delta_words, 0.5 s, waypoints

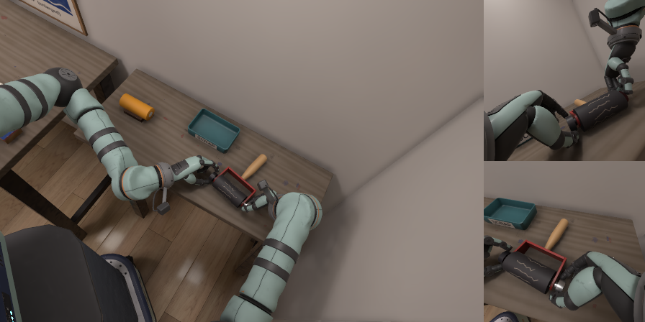R 136 771 259, -68 73 -3, 54 53 65, 14, tips 13 21 104, 13 58 106, 6 36 62. L 37 771 335, 69 72 5, -53 55 -64, 16, tips 13 -20 104, 13 -60 105, 5 -36 62. Base. Camera 1616, 14 89 44, 99 -15 0

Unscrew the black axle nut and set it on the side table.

R near 1 tipnear 1 close 14t500509498i501488497m499500499 L down 1 near 1 tipaway 1 tipright 1 close 3t500499500i500503500m500500500 B500500500
